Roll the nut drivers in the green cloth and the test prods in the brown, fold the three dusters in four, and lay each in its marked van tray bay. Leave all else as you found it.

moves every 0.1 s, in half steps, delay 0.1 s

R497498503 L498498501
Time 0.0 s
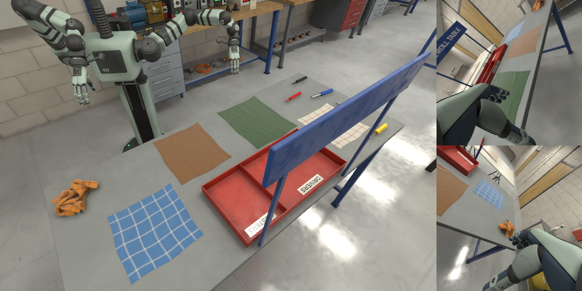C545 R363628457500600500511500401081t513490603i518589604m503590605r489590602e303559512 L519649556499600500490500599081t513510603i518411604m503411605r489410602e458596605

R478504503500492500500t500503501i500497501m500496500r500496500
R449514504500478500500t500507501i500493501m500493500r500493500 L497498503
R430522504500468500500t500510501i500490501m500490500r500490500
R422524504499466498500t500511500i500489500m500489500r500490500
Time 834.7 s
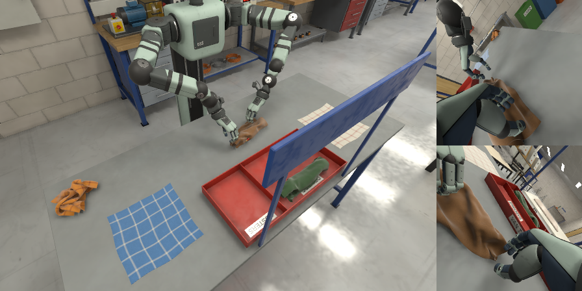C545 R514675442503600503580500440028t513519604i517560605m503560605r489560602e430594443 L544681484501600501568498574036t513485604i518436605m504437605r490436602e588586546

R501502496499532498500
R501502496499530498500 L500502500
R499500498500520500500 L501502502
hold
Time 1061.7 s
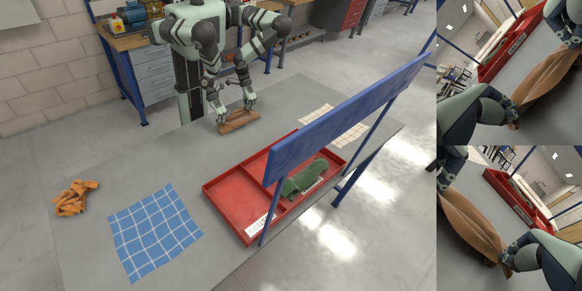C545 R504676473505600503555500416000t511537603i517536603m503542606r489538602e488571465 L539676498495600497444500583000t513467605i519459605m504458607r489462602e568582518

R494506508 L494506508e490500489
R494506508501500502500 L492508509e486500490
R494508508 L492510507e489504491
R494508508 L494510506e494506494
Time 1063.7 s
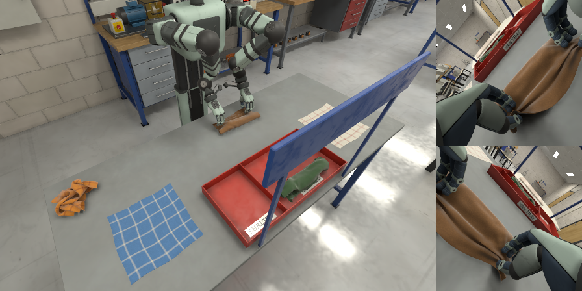C545 R501681477504600503555501416019t513523604i518554605m503556605r489555602e490578466 L536682501495600497444500583021t512477604i518444605m503445605r489446602e561585513

Lt500499500i500501500
hold
R499500503
hold
R499494503 L497494503
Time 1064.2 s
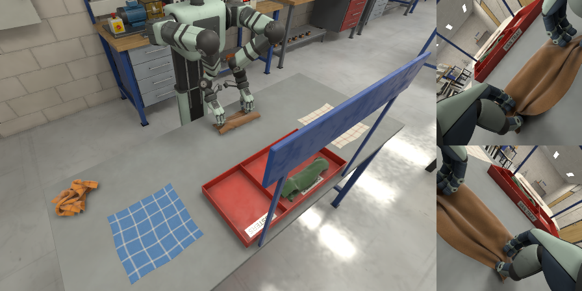C545 R501681477504600503555501416021t513523604i517556605m503556606r489556602e490578466 L536682501495600497444500583020t512477604i517444605m504444605r490444602e561585513

R497484503 L497484503e489480491
R497478503499500498500 L495476504e481468487
R497476503 L495474504e481468487
R499476503 L496474506e480468490
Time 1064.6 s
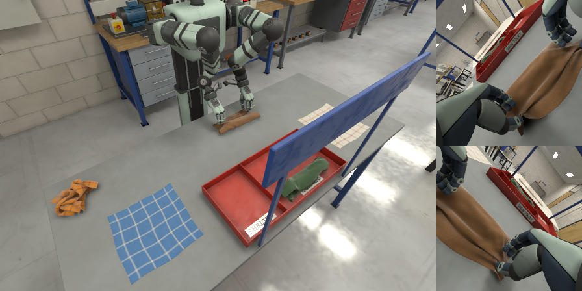C545 R501677477505600503555500416021t513523604i517556605m503556606r489556602e490576467 L536678501495600497444500583020t512477604i517444605m504444605r490444602e559582511

R497478503 L497476505e483470493
R499482503 L497478503e489472497
Le496488499
hold
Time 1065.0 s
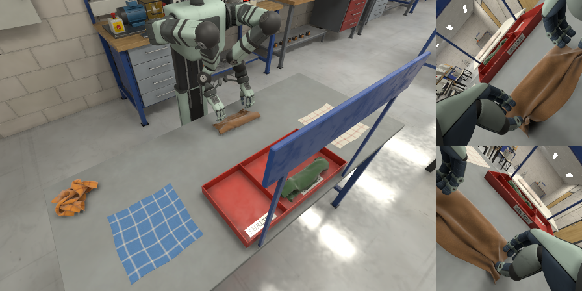C545 R501674477505600503555500416021t513523604i517556605m503556606r489556602e490572467 L536673502496600497444500583020t512477604i517444605m504444605r490444602e554575510

R499498503
hold
L499498503
hold
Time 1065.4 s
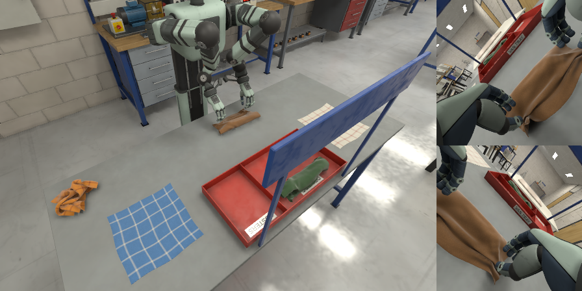C545 R501674477505600503555500416021t513523604i517556605m503556606r489556602e490572467 L536673502495600497444500583020t512477604i517444605m504444605r490444602e554575510

hold
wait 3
R499500504
hold
hold
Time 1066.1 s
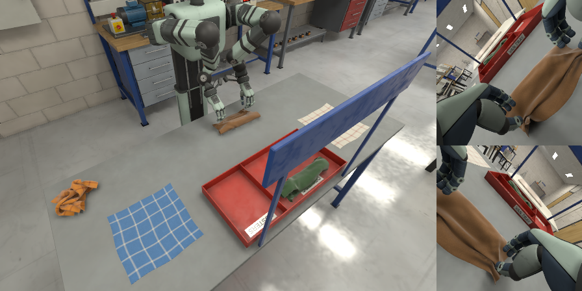C545 R502674477505600503555500416021t513523604i517556605m503556606r489556602e490572468 L536673502495600497444500583020t512477604i517444605m504444605r490444602e554575510

hold
R489496491500496500500 L494498494501498497500t500504500i500496500m500497500r500496500
R479492480499492498500 L489498485t500507500i500493500m500493500r500493500
R475490474499490498500 L488496481t500510500i500490500m500490500r500490500
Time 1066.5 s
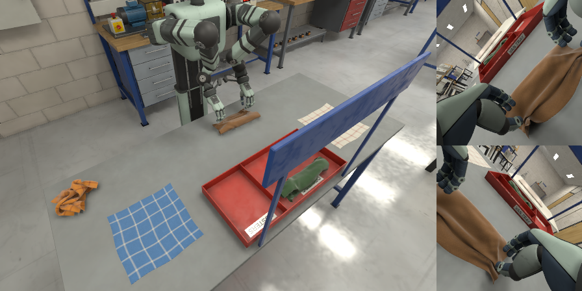C545 R501673476505600503556500417021t513523604i517556605m503556606r489556602e489571466 L536673501496600497443500582023t512479604i518443605m504442605r490442602e554575509

R475492474500490500500 L488496481t500511500i500489500m500489500r500490500
R476492476500490500500 L491496484t500512500i500489500m500489500r500489500
R476492478500490500500 L491496484t500512500i500488500m500489500r500489500
R477492480500490500500e387492442 L491496484502500499500t500512500i500488500m500489500r500488500
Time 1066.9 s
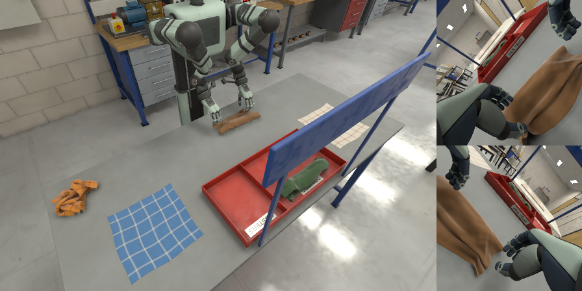C545 R495671469505600504563500422021t513523604i517556605m503556606r489556602e470567452 L533673496497600497443500582053t512493605i518428606m503428605r490427602e553573509

R479492480500490500500 L491496484m500492500
R478490478500490500500 L490496482
R478490478500488500500 L490498482
R479492475502488499500 L490502482499500498500
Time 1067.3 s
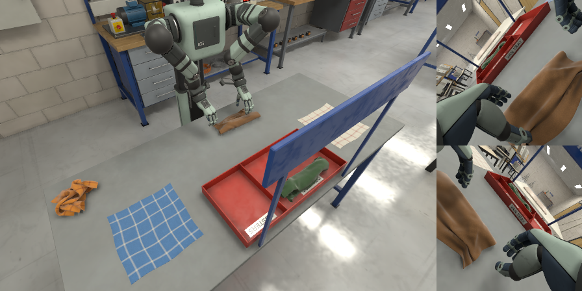C545 R491670464505600504568500427021t513523604i517556605m503556606r489556602e452566445 L532672492497600498443500582069t512501605i518420606m503420605r490419602e552572509

R480492471500486500500 L488504483501500497500
R479492469500484500500 L488506483
R480492471500486500500 L488508483
R480492471500486500500 L489508480499498498500
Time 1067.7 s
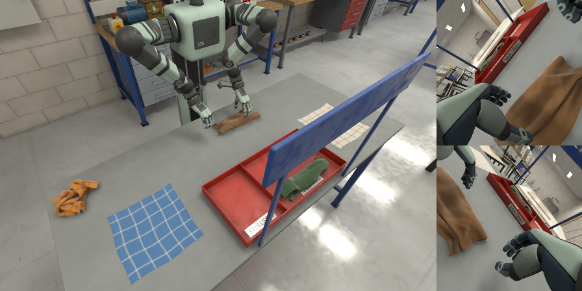C545 R486668457505600505575500434021t513523604i517556605m503556606r489556602e428567443 L529674487498600499443500582069t512502605i518419606m503420605r490419602e550573508

R480492471500484500500 L490508482501498497500
R477492469500486500500 L488508481e494514496
R477492469500486500500 L488506481
R479492469500486500500 L490506482499500498500
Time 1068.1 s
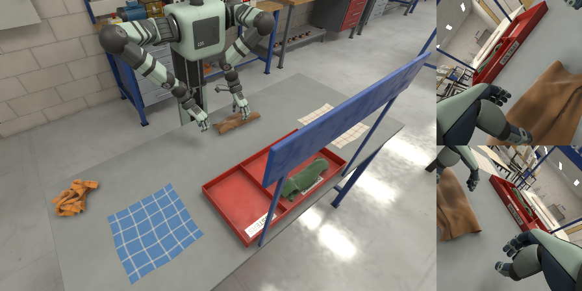C545 R481667449505600506582499443021t513523604i517556605m503556606r489556602e411566447 L527676482499600500443500582069t512502605i518419606m503420605r490419602e547575507

R480492471500488500500 L490506482501498497500
R486494483498492501500 L494504489
L497500499500500500500
R501498504501500502500
